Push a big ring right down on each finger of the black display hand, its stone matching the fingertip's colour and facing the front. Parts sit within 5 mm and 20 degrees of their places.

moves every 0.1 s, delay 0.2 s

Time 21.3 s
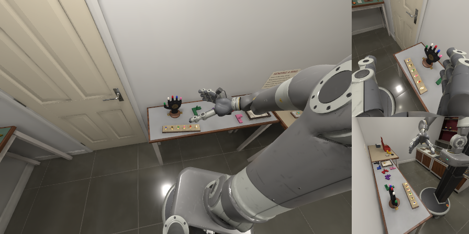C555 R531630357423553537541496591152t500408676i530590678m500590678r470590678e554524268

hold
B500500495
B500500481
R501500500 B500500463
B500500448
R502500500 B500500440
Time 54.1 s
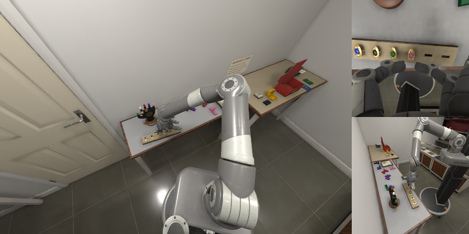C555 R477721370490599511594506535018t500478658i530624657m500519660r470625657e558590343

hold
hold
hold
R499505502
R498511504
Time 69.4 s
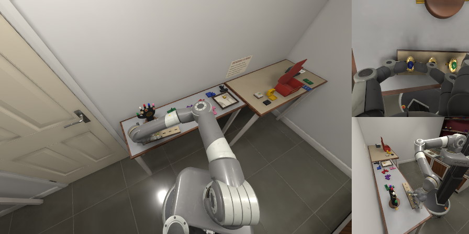C555 R439730359494594535595494532012t500481658i530621660m500517660r470619662e535632348

Ri500498502m500492497r500500499
Rt500506497i500497502m500491496r500498502
Ri500497502m500490495r500498502
R500498500
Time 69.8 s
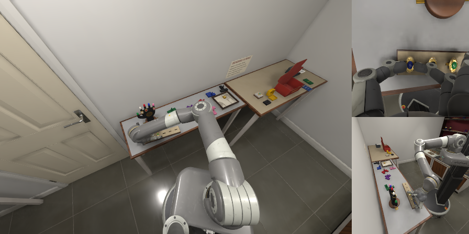C555 R439730359494594535595494532012t500481658i530619662m500516660r470617664e535632348

R500493500t500507496i500501499m500489494r500499501
R500486500
R501480501t500508496i500502498m500487494r500499501e502489501
R502473503503500501500e508484502
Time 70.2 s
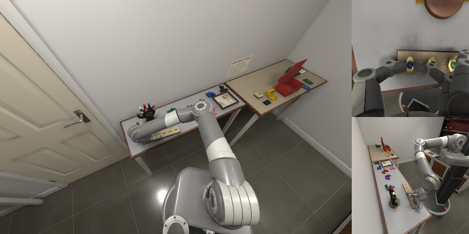C555 R439728359494594535595494532012t500481658i530611668m500516660r470615665e536629348

R503465506507499504500t500509495i500503498m500486492r500498501e511480502
R504464507511498506500e516479502
R505468509514498507500t500510494i500503498m500484491r500499501e516483502
R506473510515498507500e518490501
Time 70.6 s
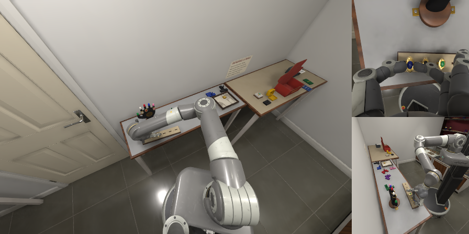C555 R440715361490590542594495533012t500481658i530610669m500516660r470611668e541622349

R506474512515497508500t500511494i500499501m500483490r500502499
R506476512516497508500
R506477513516498508500t500512493i500498501m500481489r500499500
R506478514516498508500e517501499
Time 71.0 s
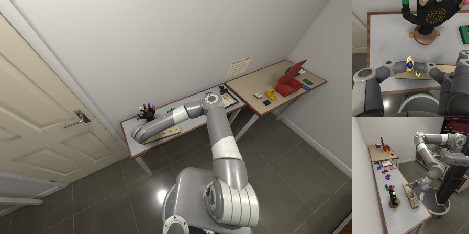C555 R442703366478577560593499536012t500481658i530611668m500516660r470610669e549618349

R507478516516497508500i500497502r500497502e519505498
R508479517516497508500i500495503r500493504
R507479518516497508500
R506481518516497508500
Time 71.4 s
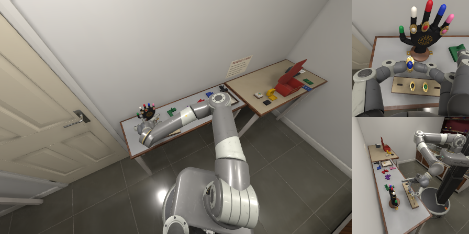C555 R445691373468557575592501539012t500481658i530608670m500516660r470608670e557617348

R507482520516498509500i500497502r500496502
R508483520516498509500
R507483521516497508500
R507484524516497508500r500497501
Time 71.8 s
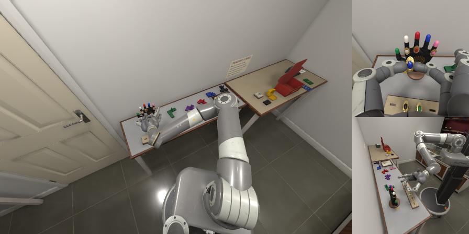C555 R448682381459533585590502543012t500481658i530604673m500516660r470601674e564619347

R507484527516497508500i500501499
R506485529513498507500
R505487531509499505500i500500499r500497501
R502491528505499503500i500498501
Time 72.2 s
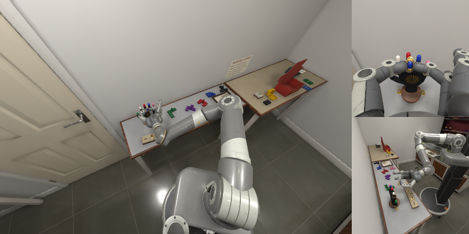C555 R451675393453508588588502547012t500481658i530603673m500516660r470597675e568620346

R499498521502499501500i500496502
R498502512i500495502
hold
R500500500i500497501
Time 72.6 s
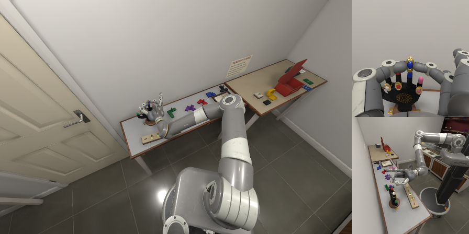C555 R451672404451500587587502549012t500481658i530599675m500516660r470595676e568618346

R501499500i500497501
hold
hold
R498506501
R497512503
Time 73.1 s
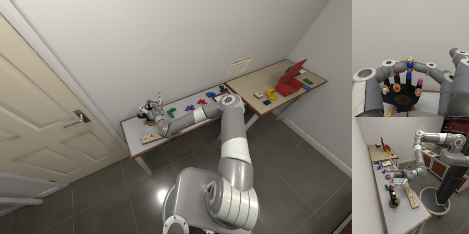C555 R451672404451500587587502549012t500481658i530595676m500516660r470595676e568618346

R498515503
R499516501
R500514499
R500511499
